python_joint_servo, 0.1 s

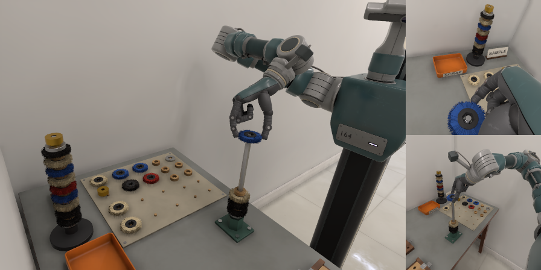R joints 123 53 -98 132 -106 90 -54, 475 -110 289, 27 33 -91, 77 -64 -1, 36, tips 15 9 124, 15 76 125, 6 45 63, -10 42 57, -22 41 52. Torso joints 595. Base. Camera 922 235 535, -60 -68 -43, -77 64 8
arm.servo_j([2.144, 0.917, -1.706, 2.302, -1.856, 1.567, -0.937])
arm.gripper.move(0.036)
arm.move_thumb(0.015, 0.009, 0.124)
arm.move_index(0.015, 0.076, 0.125)
arm.move_middle(0.006, 0.045, 0.063)
arm.move_ring(-0.010, 0.042, 0.057)
arm.move_little(-0.022, 0.041, 0.052)
torso.move(0.595)
base.move(0.000, 0.000, 0.000)

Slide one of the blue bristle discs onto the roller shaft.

arm.servo_j([2.114, 0.924, -1.723, 2.323, -1.898, 1.556, -0.916])
arm.gripper.move(0.021)
arm.move_thumb(0.015, 0.018, 0.124)
arm.move_index(0.015, 0.067, 0.124)
arm.move_little(-0.021, 0.041, 0.052)
